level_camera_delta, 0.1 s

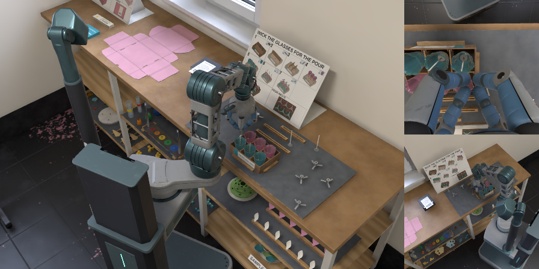R 107 1253 1315, -2 100 2, 9 -2 100, 13, tips 0 -16 157, 16 0 158, 0 16 158, -16 0 157. Base. Camera 1385, -3 70 71, 100 4 0

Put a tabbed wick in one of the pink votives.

R507508541498500498499t500500500i500500500m500500500r499500500 B500500500
